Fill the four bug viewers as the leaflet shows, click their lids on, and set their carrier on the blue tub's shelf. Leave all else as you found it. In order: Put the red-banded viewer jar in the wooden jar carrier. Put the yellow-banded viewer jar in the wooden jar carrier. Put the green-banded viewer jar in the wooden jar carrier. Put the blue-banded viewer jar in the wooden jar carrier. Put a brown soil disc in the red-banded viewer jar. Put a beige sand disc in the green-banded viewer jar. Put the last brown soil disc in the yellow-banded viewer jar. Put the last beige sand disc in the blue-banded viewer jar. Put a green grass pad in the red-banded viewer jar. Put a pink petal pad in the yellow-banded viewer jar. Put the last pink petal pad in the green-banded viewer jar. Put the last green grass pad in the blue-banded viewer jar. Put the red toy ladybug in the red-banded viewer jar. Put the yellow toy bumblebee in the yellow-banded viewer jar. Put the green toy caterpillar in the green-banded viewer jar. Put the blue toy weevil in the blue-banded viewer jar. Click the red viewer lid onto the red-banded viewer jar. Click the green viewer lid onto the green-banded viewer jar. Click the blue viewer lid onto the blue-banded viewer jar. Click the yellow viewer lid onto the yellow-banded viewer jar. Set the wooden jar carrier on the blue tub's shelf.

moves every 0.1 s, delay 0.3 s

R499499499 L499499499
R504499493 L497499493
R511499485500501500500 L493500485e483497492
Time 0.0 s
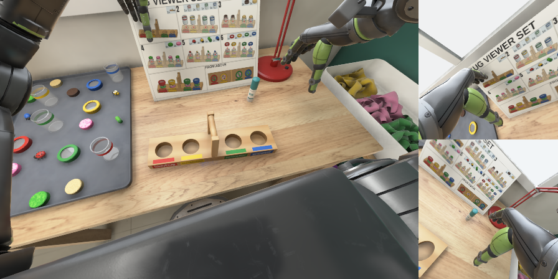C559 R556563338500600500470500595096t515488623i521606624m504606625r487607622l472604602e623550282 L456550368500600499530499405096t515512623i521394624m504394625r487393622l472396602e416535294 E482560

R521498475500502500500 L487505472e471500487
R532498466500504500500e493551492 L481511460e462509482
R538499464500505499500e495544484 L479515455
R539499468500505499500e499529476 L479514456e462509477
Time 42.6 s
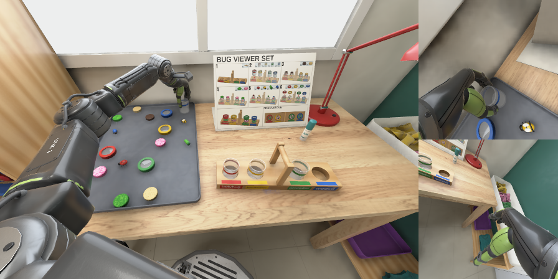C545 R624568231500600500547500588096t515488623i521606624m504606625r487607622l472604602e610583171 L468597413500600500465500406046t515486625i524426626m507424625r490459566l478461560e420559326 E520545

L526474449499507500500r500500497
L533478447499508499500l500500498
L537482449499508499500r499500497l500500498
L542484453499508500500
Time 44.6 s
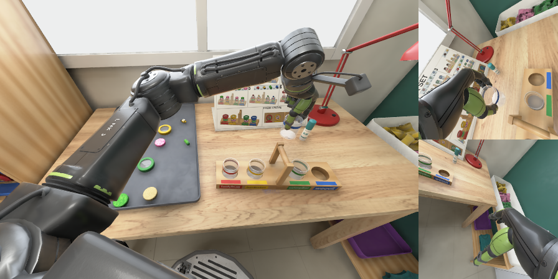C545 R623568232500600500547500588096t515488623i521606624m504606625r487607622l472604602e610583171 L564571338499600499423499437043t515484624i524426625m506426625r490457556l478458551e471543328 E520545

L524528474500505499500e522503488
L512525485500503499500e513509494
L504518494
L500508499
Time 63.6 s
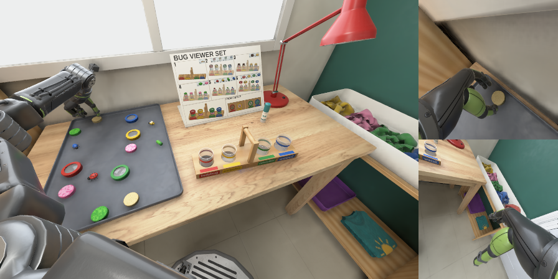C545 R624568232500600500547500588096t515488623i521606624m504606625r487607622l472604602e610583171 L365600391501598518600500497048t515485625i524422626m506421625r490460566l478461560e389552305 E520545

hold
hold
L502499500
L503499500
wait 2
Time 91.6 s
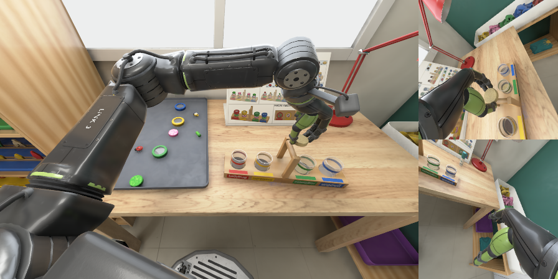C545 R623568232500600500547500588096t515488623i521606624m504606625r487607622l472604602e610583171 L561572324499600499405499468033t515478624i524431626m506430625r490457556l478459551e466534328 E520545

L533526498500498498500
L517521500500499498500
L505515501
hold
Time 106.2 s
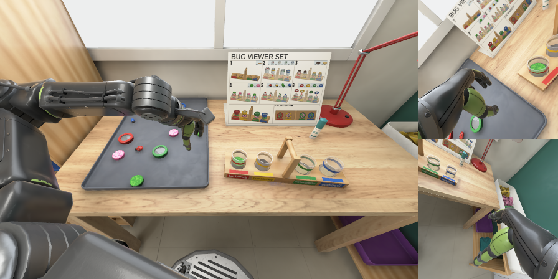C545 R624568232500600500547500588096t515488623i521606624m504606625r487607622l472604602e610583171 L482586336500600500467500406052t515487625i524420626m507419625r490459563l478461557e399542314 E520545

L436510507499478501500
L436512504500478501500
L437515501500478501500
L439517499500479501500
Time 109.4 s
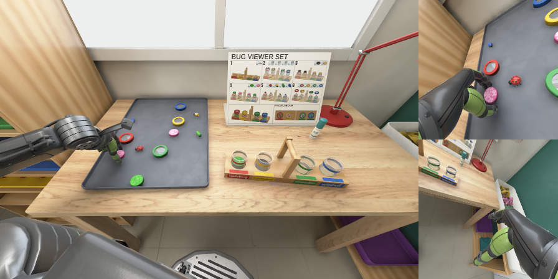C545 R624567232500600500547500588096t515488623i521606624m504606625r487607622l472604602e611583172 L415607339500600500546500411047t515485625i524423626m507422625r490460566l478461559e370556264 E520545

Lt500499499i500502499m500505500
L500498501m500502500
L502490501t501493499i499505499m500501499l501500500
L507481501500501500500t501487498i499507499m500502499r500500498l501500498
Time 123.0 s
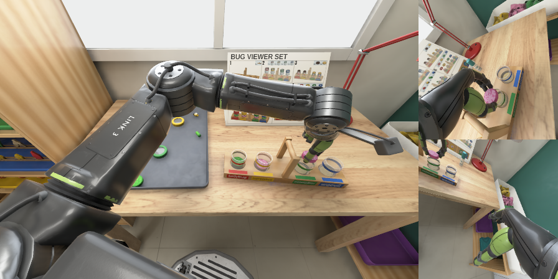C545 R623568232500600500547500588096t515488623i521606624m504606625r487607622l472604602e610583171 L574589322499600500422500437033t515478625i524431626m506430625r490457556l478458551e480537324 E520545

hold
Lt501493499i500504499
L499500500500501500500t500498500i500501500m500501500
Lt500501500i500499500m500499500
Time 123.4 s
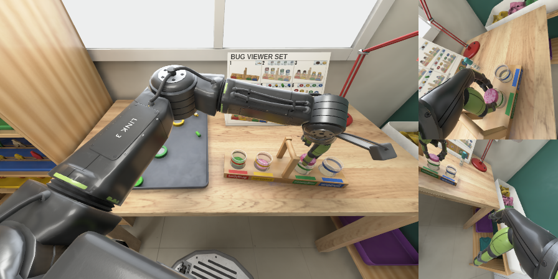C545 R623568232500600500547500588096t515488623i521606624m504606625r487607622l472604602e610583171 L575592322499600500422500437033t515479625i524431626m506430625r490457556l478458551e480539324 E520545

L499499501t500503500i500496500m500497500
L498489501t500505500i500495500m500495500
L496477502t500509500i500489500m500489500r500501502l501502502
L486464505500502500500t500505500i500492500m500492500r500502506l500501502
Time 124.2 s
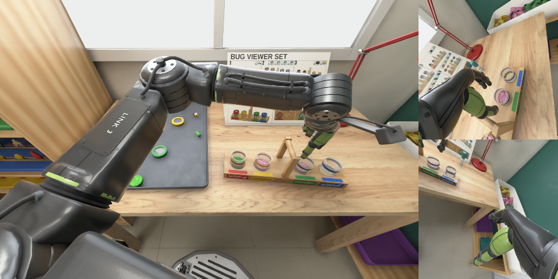C545 R623568232500600500547500588096t515488623i521606624m504606625r487607622l472604602e609583171 L571580324499600500421500439052t515487625i524420626m506419625r490459560l478459553e477535325 E520545

L433498499499507500500e434507506
L432507497499507500500r500500502e433512500
L432511496499507501500r500500502l501500501e432515494
L433514496499507501500r500500502l501500501e432517487
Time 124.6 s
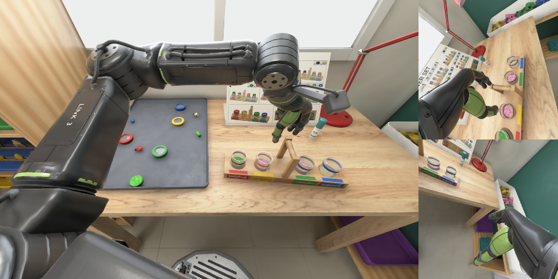C545 R623568232500600500547500588096t515488623i521606624m504606625r487607622l472604602e610583171 L546570326500600500414501449052t515487625i524420626m506419625r490459563l478460557e453530329 E520545

L433516495500507501500
L433518495500506501500l500501501
L434518494499506500500
L434519493499506500500
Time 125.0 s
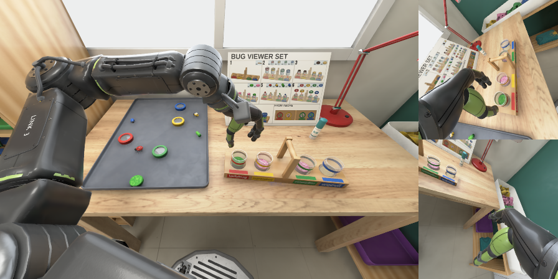C545 R623567232500600500547500588096t515488623i521606624m504606625r487607622l472604602e610583171 L517575324501600501409501458052t515487625i524420626m506419625r490459565l479460559e423536326 E520545

L434520493499506501500
L435521492499505501500
L435522491499505501500
L436522490500505501500
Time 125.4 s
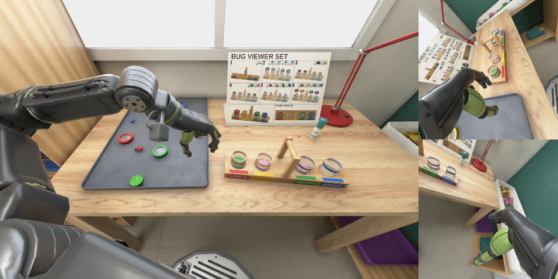C545 R624567232500600500547500588096t515488623i521606624m504606625r487607622l472604602e610583171 L492582321501600501406501466052t515487625i524420626m506419625r490459566l478461559e394546310 E520545

L437521490500505501500
Re500500501 L443520490499504501500e485507434
L451518492499503501500
L465513494500503501500
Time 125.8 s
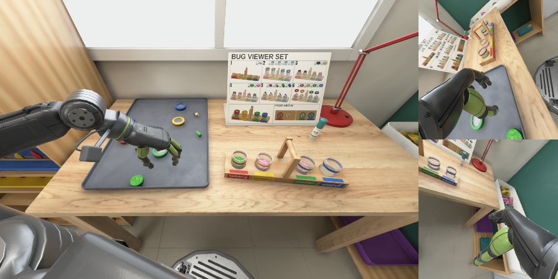C545 R624567232500600500547500588096t515488623i521606624m504606625r487607622l472604602e610583171 L461592316501600501403501474052t515487625i524420626m506419625r490459566l478461559e374552279 E520545

L479508496
L490504499
hold
hold
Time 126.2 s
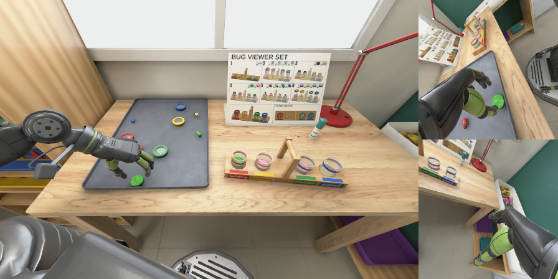C545 R624568232500600500547500588096t515488623i521606624m504606625r487607622l472604602e611583172 L443598313501600501402501478052t515487625i524420626m506419625r490459566l478461559e370555255 E520545

hold
hold
hold
L501500501
hold
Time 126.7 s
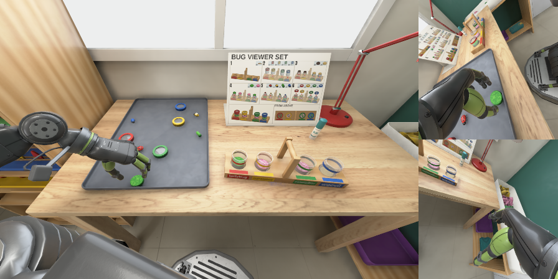C545 R624568232500600500547500588096t515488623i521606624m504606625r487607622l472604602e611583172 L441599312500600500402500479052t515487625i524420626m506419625r490459566l478461559e370555253 E520545

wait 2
L500508501
L500517501499500500500
L500520501
L500518501
L500510501
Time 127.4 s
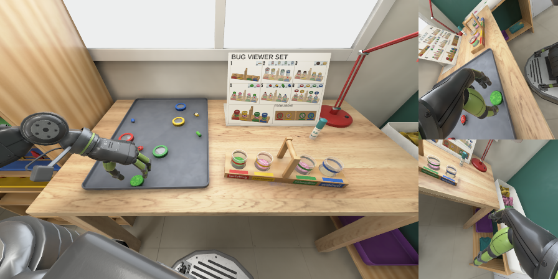C545 R624568232500600500547500588096t515488623i521606624m504606625r487607622l472604602e610583172 L441601312500600500402500479052t515487625i524420626m506419625r490459566l478461559e370555253 E520545

L500503501
hold
hold
L500499501t500495500i500505500m500505500
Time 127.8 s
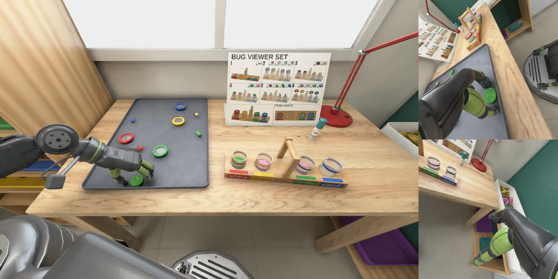C545 R624568232500600500547500588096t515488623i521606624m504606625r487607622l472604602e611583172 L441608312500600499402500479053t515487625i524420626m506419625r490459566l478461559e370554253 E520545

L500498501500501500500
Lt500495500i500505500m500505500
Lt500495500i500506500m500505500
Lt500496500i500506500m500505500
Lt500495500i500506500m500505500
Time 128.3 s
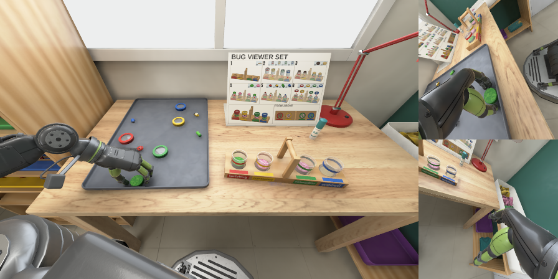C545 R624568232500600500547500588096t515488623i521606624m504606625r487607622l472604602e611583172 L441608312500600500402500480044t515483625i524424626m506424625r490459566l478461559e370554253 E520545

Lt500495500i500506500m500505500
L501498501t500499500i500502500m500501500
L501491500t500494499i499503499m500502499
L503482501500499499500t501489497i499504498m500503498r500500497l501499498
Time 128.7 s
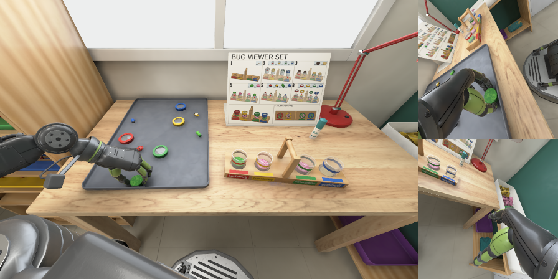C545 R624568232500600500547500588096t515488623i521606624m504606625r487607622l472604602e611583172 L441607312500600500402500480035t515479625i524430626m506429625r490459566l478461559e370554254 E520545

L516473503t501486497i499506498m500505498e501504513
L532467505t501488497r500500497l501499497
L546470507i499507499m500506499r500500497
L556475508499499500500l500500498
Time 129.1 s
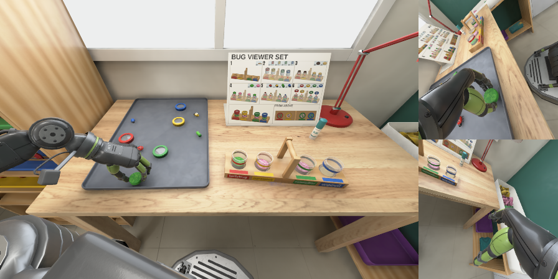C545 R624568232500600500547500588096t515488623i521606624m504606625r487607622l472604602e611583172 L442602313501600500402501478033t515478624i524431625m506429625r490459564l479461558e370554253 E520545

L561479508r500500497l500500498
L562481507500498500500
L562482507t501488498r500499497l500499498
L562482506500498499500e548485564
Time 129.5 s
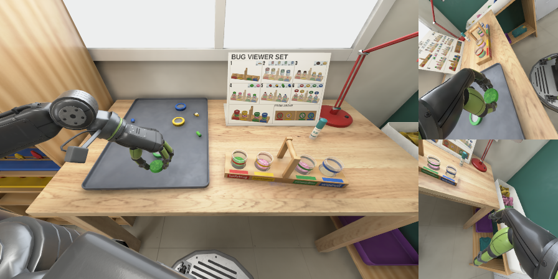C545 R624568232500600500547500588096t515488623i521606624m504606625r487607622l472604602e611583172 L463590315500600500402500478032t515478624i524431626m506430625r490459561l479460555e372553274 E520545

L563483506500498499500r500499497l500499498e553481557
L563485505500498499500e559480549
L563486505500498499500e561481541
L562486505500497499500r499499499l500499499e563481532
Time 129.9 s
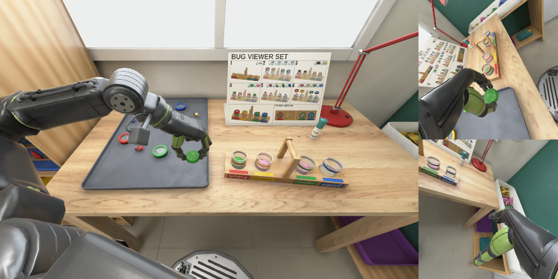C545 R624567232500600500547500588096t515488623i521606624m504606625r487607622l472604602e610583171 L490582318499600500403499475032t515478624i524431626m506430625r490459558l478459553e389548305 E520545

L562487505
L563488504500498499500
L563490504501497499500
L563492504501497500500
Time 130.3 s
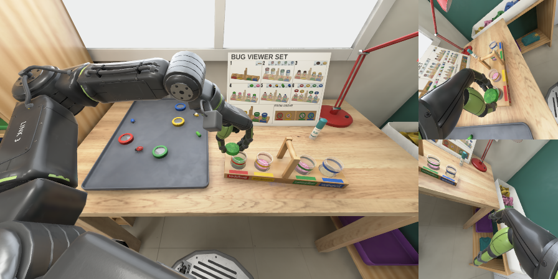C545 R624568232500600500547500588096t515488623i521606624m504606625r487607622l472604602e610583171 L514577320500600499404500473032t515478624i524431626m506430625r490458556l478458552e416539324 E520545

L562495504500497500500e562490500
L563499503500497499500e562491494
L562503502501497499500
L562508501501497499500
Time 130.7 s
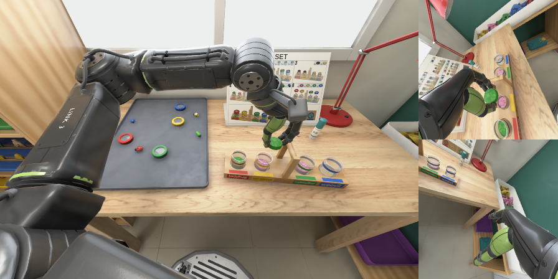C545 R623568232500600500547500588096t515488623i521606624m504606625r487607622l472604602e610583171 L546572321499600500405499469032t515478624i524431626m506430625r489458556l478458551e445534330 E520545

L561514500501497499500
L557520500501497499500
L548525500
L537527500501498499500e536516481
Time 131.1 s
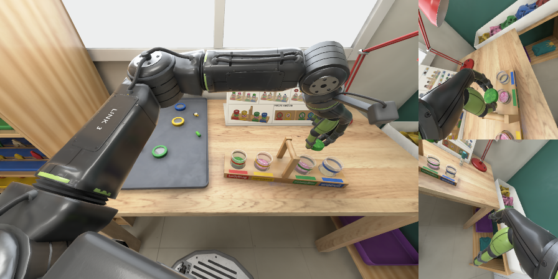C545 R623568232500600500547500588096t515488623i521606624m504606625r487607622l472604602e610583171 L570573321499600499406499465032t515478624i524431626m506430625r489458556l478458551e472533326 E520545

L521523501e521512488
L508517503e509508495
L500510503
hold
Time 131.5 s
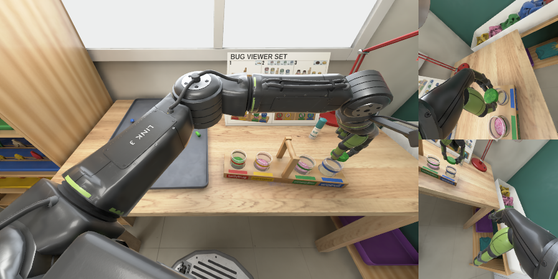C545 R623568232500600500547500588096t515488623i521606624m504606625r487607622l472604602e610583171 L593585319499600500407499462032t515478624i524431626m506430625r489458556l478458551e493539317 E520545

hold
hold
L499499501
hold
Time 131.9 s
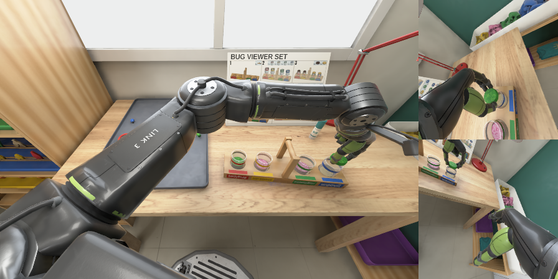C545 R623568232500600500547500588096t515488623i521606624m504606625r487607622l472604602e610583171 L595588319500600500408500462032t515478624i524431626m506430625r489458556l478458551e495541316 E520545

L499499501
hold
hold
L498499500
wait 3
L499503500
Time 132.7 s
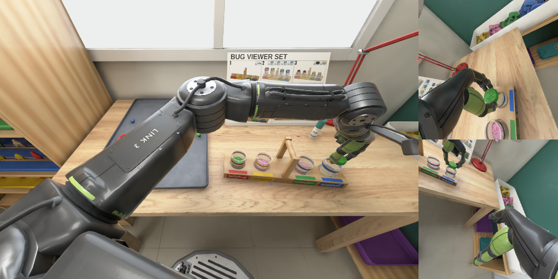C545 R623568232500600500547500588096t515488623i521606624m504606625r487607622l472604602e610583171 L594588320500600500408500462032t515478624i524431626m506430625r489458556l478458551e495541317 E520545

L499507500
L499508501
L500506501
L499503500
hold
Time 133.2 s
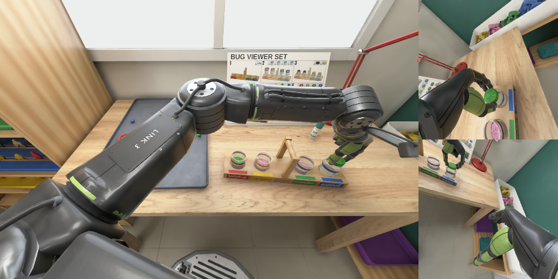C545 R623568232500600500547500588096t515488623i521606624m504606625r487607622l472604602e610583171 L594590320500600500408500462032t515478624i524431626m506430625r489458556l478458551e495542317 E520545

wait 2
Lt500494499i500503499m500503499
Lt499500500i500501500m500501500
Lt500502500i500498500m500498500
L499498501t500504500i500495500m500495500
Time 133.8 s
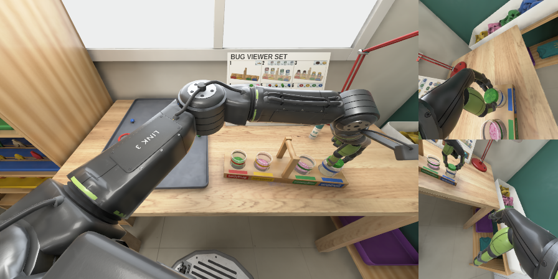C545 R623568232500600500547500588096t515488623i521606624m504606625r487607622l472604602e610583171 L594592320500600500408500462032t515478624i524431626m506430625r489458556l478458551e494543317 E520545

L497490504500499500500t501509500i500488500m500490500r500501502l500501501
L494482509499498500500t500507500r501503503l501503503
L484478522499494500500t500504500i500494500r500501506l500501503
L474479536500491500500r500501504l501501505
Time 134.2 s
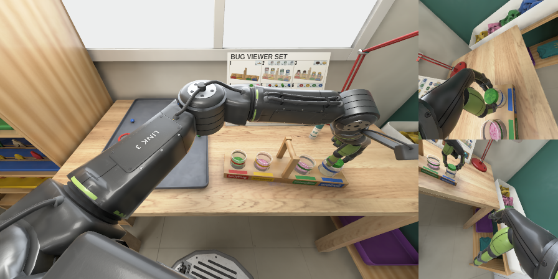C545 R623568232500600500547500588096t515488623i521606624m504606625r487607622l472604602e610583171 L594591320500600500408500462037t515481624i524429626m506428625r489458556l478458551e494543317 E520545

L465483546500489500500t500499500r500500503l501501504e473488514
L460488549500487500500r500500502l501501504
L455492546500485500500r500500502
L450495542500485500500r500500502l500500502
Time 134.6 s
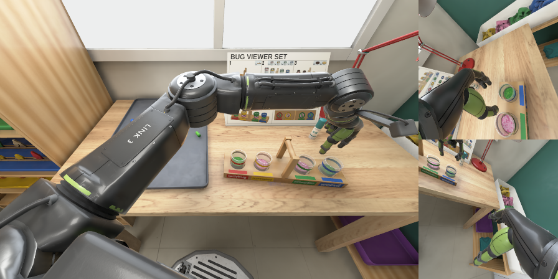C545 R623568232500600500547500588096t515488623i521606624m504606625r487607622l472604602e610583171 L588583329500600500411500454053t515487625i524419626m506419626r490460561l478460555e489539320 E520545

L445497536500485500500r500500502e457494513
L441500529500484500500r500500502e453492510
L438503520499483500500e451496508
L436505514499483501500e449496504
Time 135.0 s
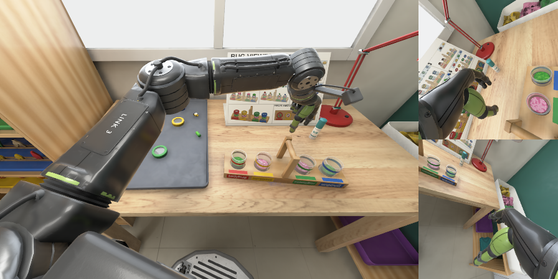C545 R623568232500600500547500588096t515488623i521606624m504606625r487607622l472604602e610583171 L572580347500600500421500438052t515486625i524419626m506419626r490460564l479461559e473537327 E520545

L435507508500483501500
L436508503500483501500
L436509499499483501500
L435509496499483500500e450502490
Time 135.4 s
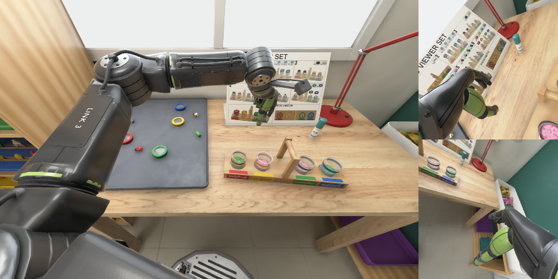C545 R623568232500600500547500588096t515488623i521606624m504606625r487607622l472604602e610583171 L542581359501600500441500419052t515486625i524419626m506419626r490460566l479461560e450534330 E520545

L435510494499483500500e450501486
L436510493499484501500
L436510492499483501500
L436510492499483501500
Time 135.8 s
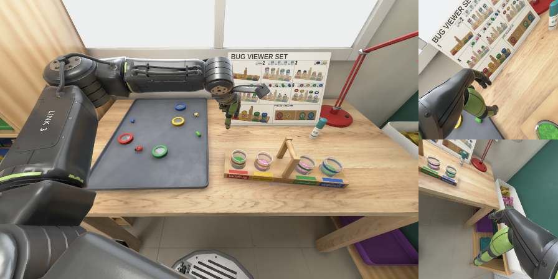C545 R623568232500600500547500588096t515488623i521606624m504606625r487607622l472604602e610583171 L514585359501600500465500407052t515486625i524419626m506419626r490460566l479461560e427535327 E520545

L435511491499483501500
L436511491499483501500
L436511490499483501500e458511465
L436512490500483501500
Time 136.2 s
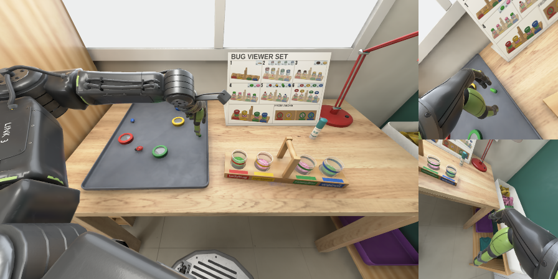C545 R624568232500600500547500588096t515488623i521606624m504606625r487607622l472604602e610583171 L486589355501600500490500401052t515486625i524419626m506419626r490460566l479461560e406539319 E520545

L436512490500483501500
L438512490499483501500
L444510491499484501500
L453509492500487500500
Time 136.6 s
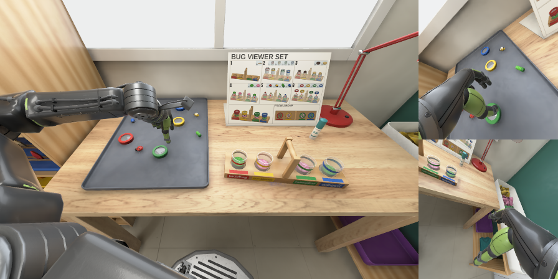C545 R624568232500600500547500588096t515488623i521606624m504606625r487607622l472604602e610583171 L458594351501600500516500401052t515486625i524419626m506419626r490460566l479461560e388545303 E520545

L466506494500491500500
L479504497499494501500
L491502500
hold
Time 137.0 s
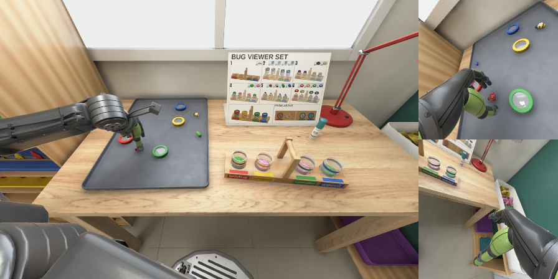C545 R624568232500600500547500588096t515488623i521606624m504606625r487607622l472604602e610583171 L434599346501600500538500408052t515486625i524419626m506419626r490460566l479461560e376553285 E520545

L500500501
hold
hold
hold
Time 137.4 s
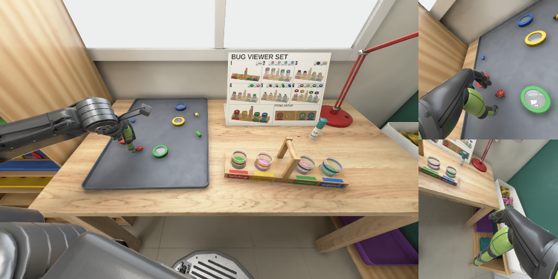C545 R624568232500600500547500588096t515488623i521606624m504606625r487607622l472604602e610583171 L428600345500600499543499410052t515486625i524419626m506419626r490460566l479461560e374554280 E520545

L501500501
L502500501
hold
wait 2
L504505504501497500500t500495500i500505500m500505500
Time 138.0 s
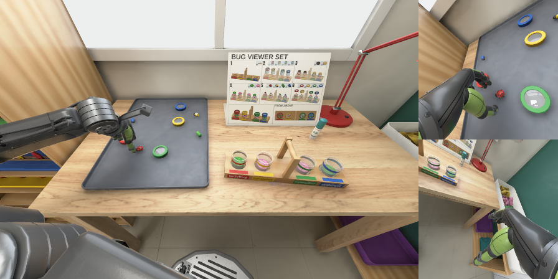C545 R624568232500600500547500588096t515488623i521606624m504606625r487607622l472604602e610583171 L428600345500600499543499410052t515486625i524419626m506419626r490460566l479461560e374554281 E520545

L507511506501495500500
L506514506501496500500t500499500i500502500m500502500
L504514504500497500500t500495499i499503499m500503499r500500499l500500499
L502513502t500501500i500501500m500501500r500499500l501500500
L501511501t500496500i500503500m500503500
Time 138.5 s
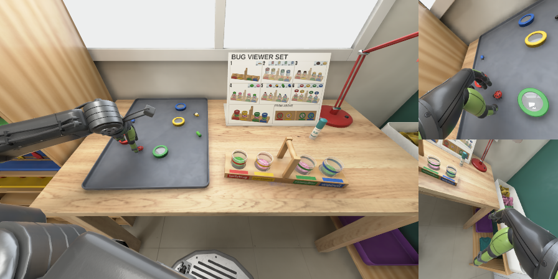C545 R624568232500600500547500588096t515488623i521606624m504606625r487607622l472604602e610583171 L430602346500600500546500411045t515483625i524423626m506423626r490460566l479461560e376553284 E520545

L500507501t500493499i500505499m500504499r500499498l500500498
Lt500499500i500501500m501500500r500500501l499500500
Lr500501501l500500501
Lt500501500
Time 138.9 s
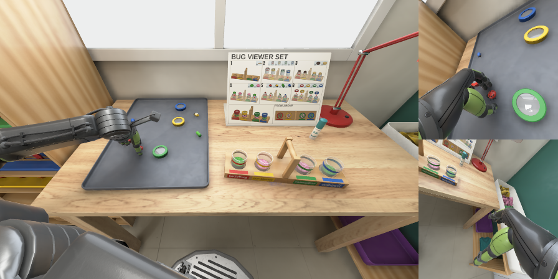C545 R624568232500600500547500588096t515488623i521606624m504606625r487607622l472604602e610583171 L431608347500600500549500413041t515481624i524425626m506425625r490459566l479461560e377553286 E520545

Lt500495500i500505500m500505500
L500501501
Li500505500
Lt501494500i500505500m500505500
